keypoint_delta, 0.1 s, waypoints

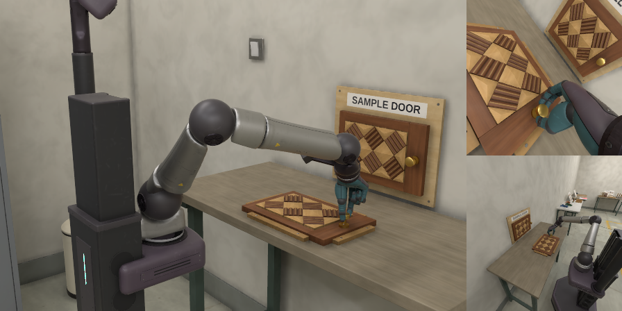R 300 522 1348, -2 100 -2, 42 3 91, 23, tips 14 28 124, 23 65 125, 6 65 125, -10 43 56, -22 42 51. Base. Camera 1377, 0 26 97, 100 0 0

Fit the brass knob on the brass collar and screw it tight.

R500500497492502535507500472t503512497i499494498m500493497r500499500l500500500 B500500500
